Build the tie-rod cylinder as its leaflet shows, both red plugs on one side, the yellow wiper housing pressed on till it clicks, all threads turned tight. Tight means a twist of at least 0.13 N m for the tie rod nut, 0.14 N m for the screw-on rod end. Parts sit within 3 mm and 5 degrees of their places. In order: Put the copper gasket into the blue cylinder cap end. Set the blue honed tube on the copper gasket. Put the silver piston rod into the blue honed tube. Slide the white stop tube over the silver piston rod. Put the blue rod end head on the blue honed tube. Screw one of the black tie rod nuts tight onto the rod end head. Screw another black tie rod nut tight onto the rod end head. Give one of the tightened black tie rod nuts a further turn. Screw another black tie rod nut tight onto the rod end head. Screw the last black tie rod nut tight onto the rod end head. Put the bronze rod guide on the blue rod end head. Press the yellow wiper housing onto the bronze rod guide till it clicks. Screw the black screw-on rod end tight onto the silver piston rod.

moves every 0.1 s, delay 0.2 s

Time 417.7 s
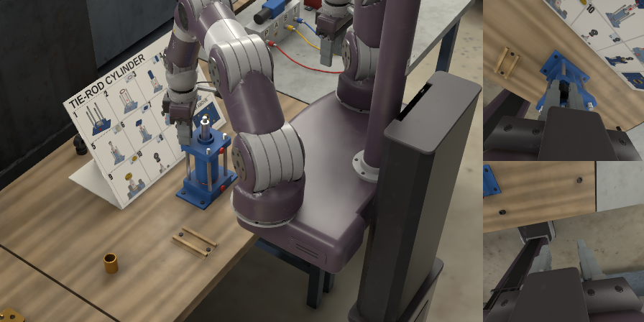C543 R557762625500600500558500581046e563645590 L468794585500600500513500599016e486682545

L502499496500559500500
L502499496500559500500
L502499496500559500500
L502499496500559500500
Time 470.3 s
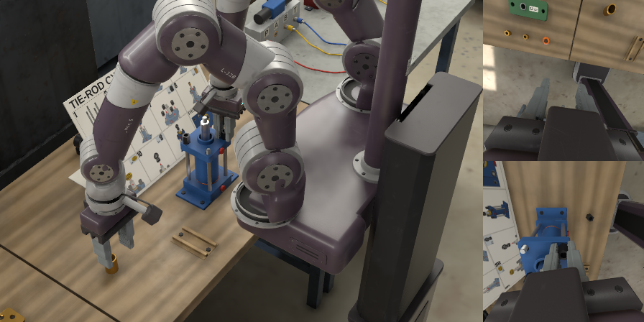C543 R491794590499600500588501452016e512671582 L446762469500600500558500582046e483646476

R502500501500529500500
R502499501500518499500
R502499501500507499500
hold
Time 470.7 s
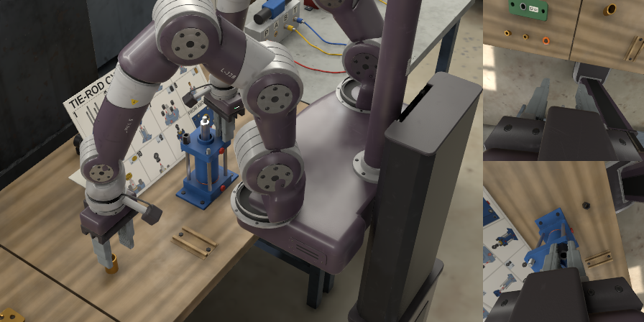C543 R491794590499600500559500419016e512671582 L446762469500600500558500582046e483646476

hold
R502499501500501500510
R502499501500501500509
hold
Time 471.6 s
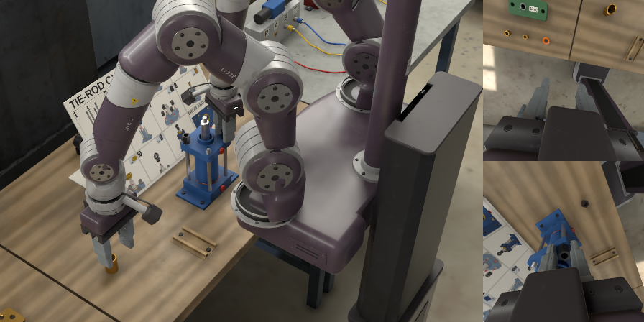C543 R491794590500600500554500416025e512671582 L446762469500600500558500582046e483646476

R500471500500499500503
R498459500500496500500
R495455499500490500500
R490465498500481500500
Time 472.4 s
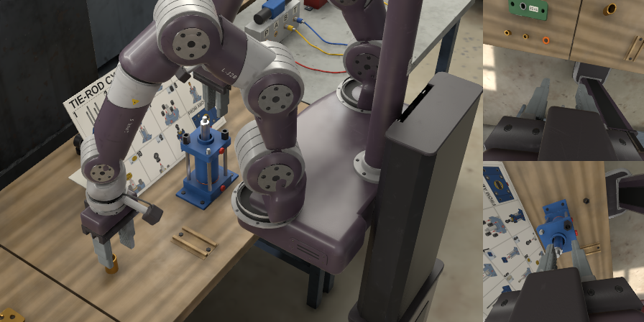C543 R486773589499600500579501438028e520657577 L446762469500600500558500582046e483646476

R472500495500454501500
R477502496500460501500
R482505496499468501500
R490516498499481501500
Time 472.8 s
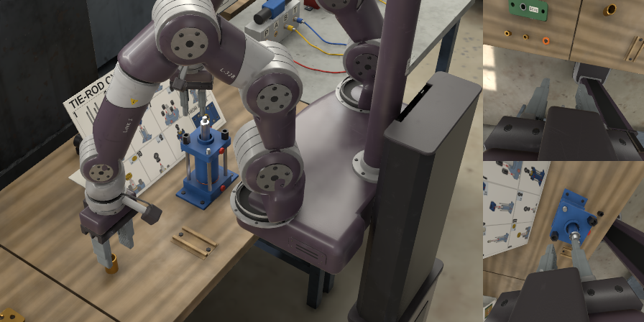C543 R473774587500600500600500503028e514661575 L446762469500600500558500582046e483646476

R496526500500491501500
R500527500
R501522500
R502512500
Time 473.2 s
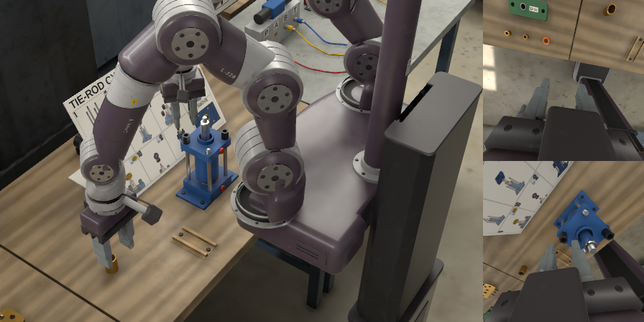C543 R468782586500600500596500528028e509668575 L446762469500600500558500582046e483646476

hold
hold
R501499500500500500500
hold
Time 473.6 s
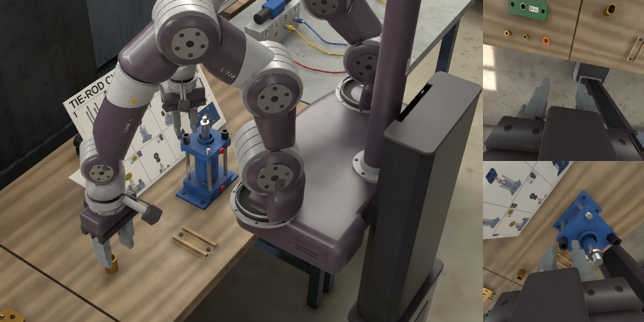C543 R468787586500600500596500528028e506672576 L446762469500600500558500582046e483646476

hold
R502506500
R502513500
R502516500
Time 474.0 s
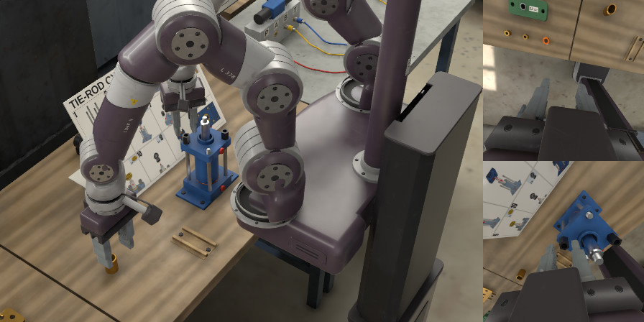C543 R468787586500600500596500528028e506672576 L446762469500600500558500582046e483646476

R501513500
R501508500
hold
hold
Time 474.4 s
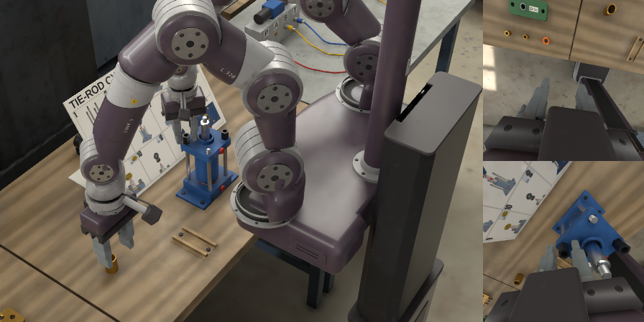C543 R468793586500600500596500528028e504677576 L446762469500600500558500582046e483646476

R502499500500500500472
hold
hold
hold
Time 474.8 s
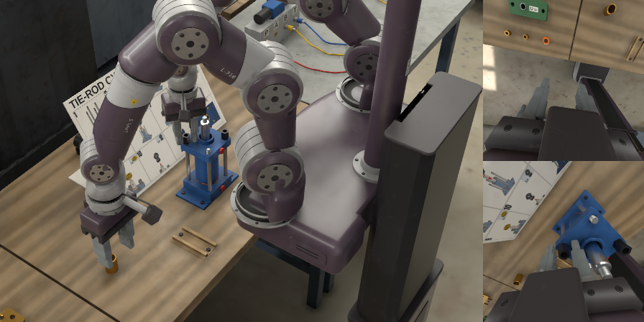C543 R468793586500600500596500528017e504677576 L446762469500600500558500582046e483646476

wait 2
R501499500500514500500
R501499500500529500500
R501499500500535500500
R501499500500534500500
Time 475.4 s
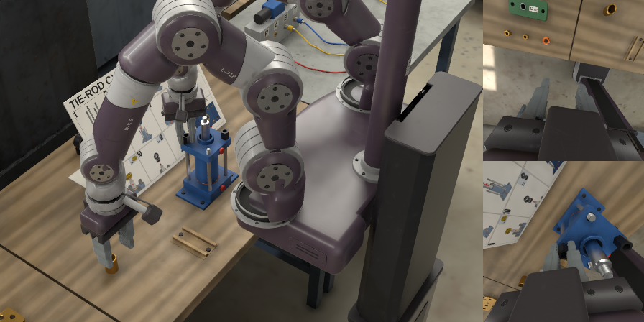C543 R468793586500600500599500514016e504677576 L446762469500600500558500582046e483646476

R501499501501534500500
R501499501501533500500
R501499500501521500500
R501499500500508500500
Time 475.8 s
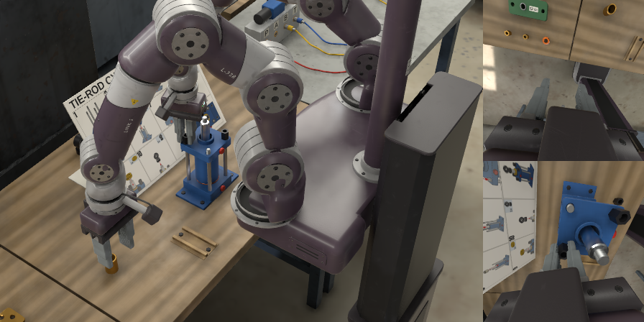C543 R468793586500600500594500465016e504677576 L446762469500600500558500582046e483646476

R501499500500503500500
hold
hold
R501499500500502500510
R501499500500501500509
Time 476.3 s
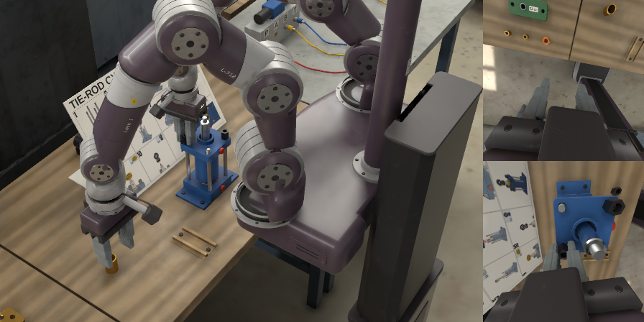C543 R469793586500600500589500454016e504677576 L446762469500600500558500582046e483646476

hold
hold
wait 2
R501485501
R501470501
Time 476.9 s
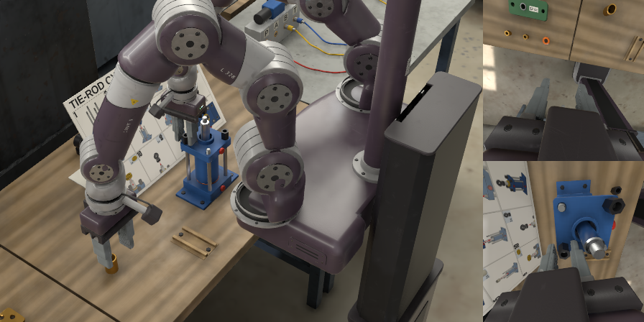C543 R468793586500600500589500454025e504677576 L446762469500600500558500582046e483646476

R502459500
R505457500500497500515
R512467499500487500500
R520481498499476500500
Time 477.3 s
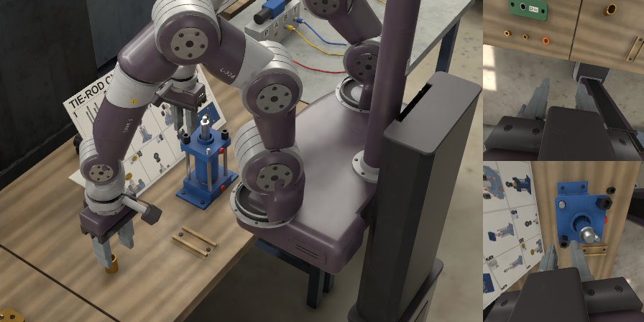C543 R468783586500600500589500453025e508669575 L446762469500600500558500582046e483646476

R530492497499465499500
R538498496500455499500
R542503495500449500500
R544510494500448500500
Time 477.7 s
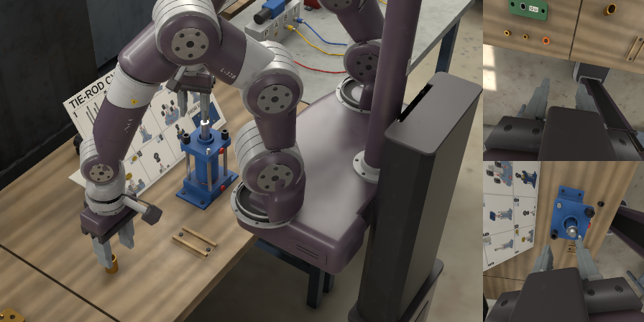C543 R476774585499600500599500485040e516660574 L446762469500600500558500582046e483646476

R540526495500453500500
R536542496500457499500
R531552496500463499500
R527555497500468500500
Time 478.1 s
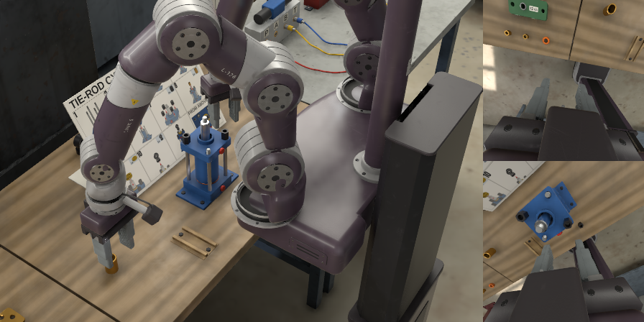C543 R493779583499600500583501556040e520659574 L446762469500600500558500582046e483646476

R525553497500471500500e472546515 Le501500500
R523549497499474500500
R516544498500482501500
R509538499500490501500
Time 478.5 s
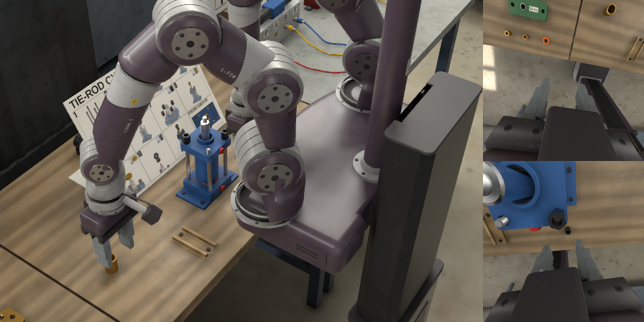C543 R505803581500600500546500589040e510676580 L446762469500600500558500582046e483646476

R504531499
R502524499
R501513500
R501504500
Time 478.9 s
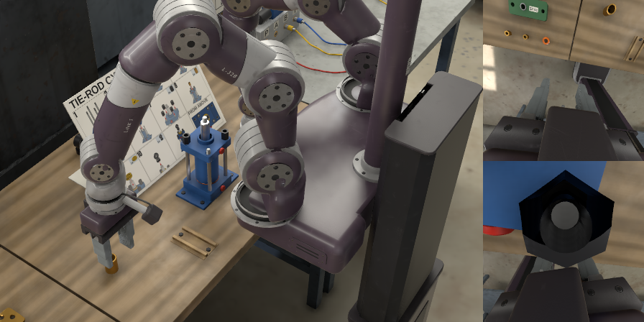C543 R510820581500600499528501596040e504693583 L446762469500600500558500582046e483646476

hold
hold
R501509501501503500500
R501519502501505500500
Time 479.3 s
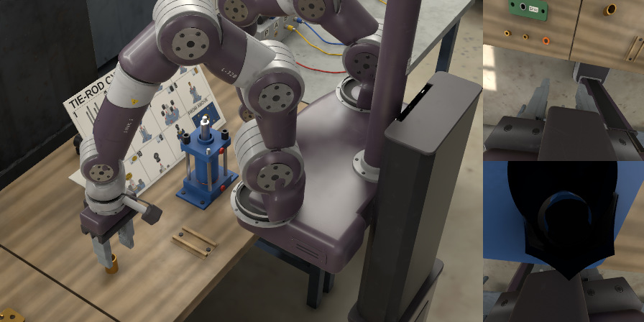C543 R510824581500600499529500596040e504697583 L446762469500600500558500582046e483646476

R501522501500504501500
R501518501
R502510500
R502503500500500500500
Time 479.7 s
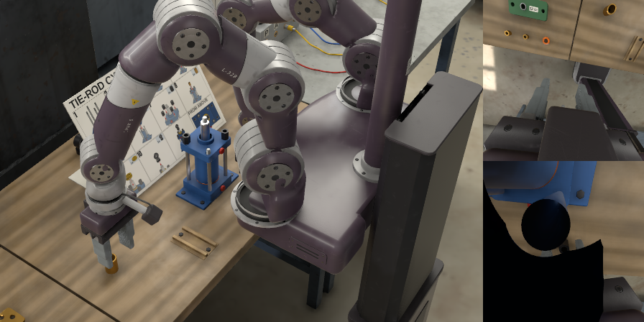C543 R510829581500600500533500594040e503704584 L446762469500600500558500582046e483646476

hold
R501499500500500500460
hold
hold
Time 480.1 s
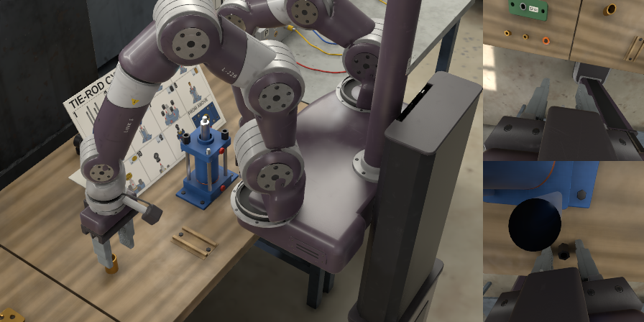C543 R510833581500600500534500594040e503707584 L446762469500600500558500582046e483646476

hold
hold
hold
R501484500
R501468500
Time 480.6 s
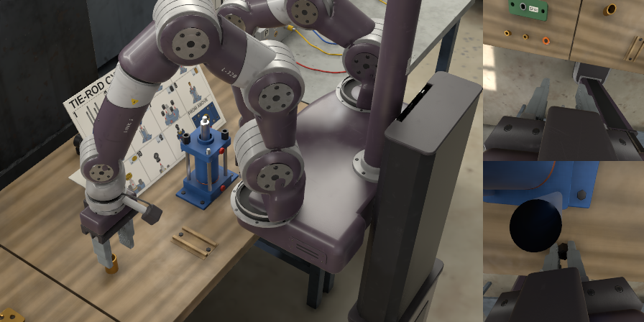C543 R510833581500600500534500594016e503707584 L446762469500600500558500582046e483646476

R501458500
R500453500500497500500
R496454499500486499500
R492457498500474499500
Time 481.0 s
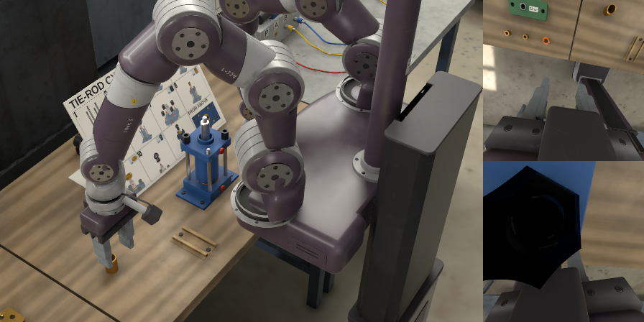C543 R509822581499600500534500594016e504695583 L446762469500600500558500582046e483646476

R487458498500461500500
R483456497499451500500
R481456497499445499500
R481459497500444499500e513466488
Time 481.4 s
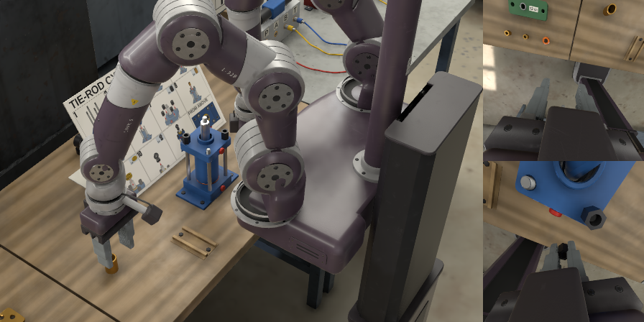C543 R506803580499600501498499600016e510676579 L446762469500600500558500582046e483646476

R482468497499444500500e514476489
R482476496499444500500
R481481497500444500500
R481484497500444500500
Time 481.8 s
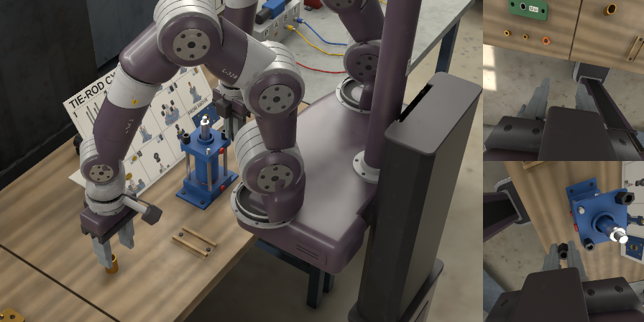C543 R497785579500600500419500558016e515662574 L446762469500600500558500582046e483646476

R481485497499445500500
R481486497499446501500
R483487497499450501500
R487491497500457500500
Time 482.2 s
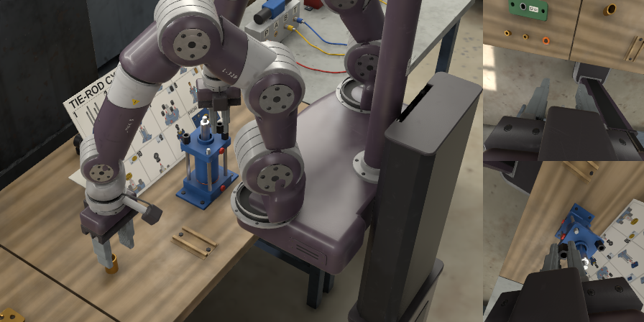C543 R488778577500600500402500479016e517658571 L446762469500600500558500582046e483646476

R491505498500470500500
R495519499500483501500
R499525500500493501500
R501524501
